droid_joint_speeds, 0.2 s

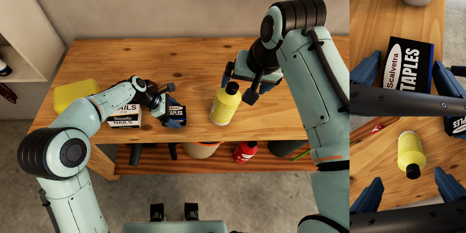R joints -113 16 -107 77 -12 82 19, 346 -201 1190, 33 -9 -94, 25 97 0, 94. L joints -19 26 -6 91 26 54 86, 404 -18 949, 0 -64 -77, -100 0 0, 94. Torso joints 273. Camera 25 -2 1540, 53 -1 -85, -2 -100 0

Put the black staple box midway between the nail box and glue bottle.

[0.00, 0.00, 0.00, 0.00, 0.00, 0.00, 0.00, 0.00, 0.02, -0.10, -0.02, -0.03, -0.03, 0.13, 0.03, 0.00, 0.000]
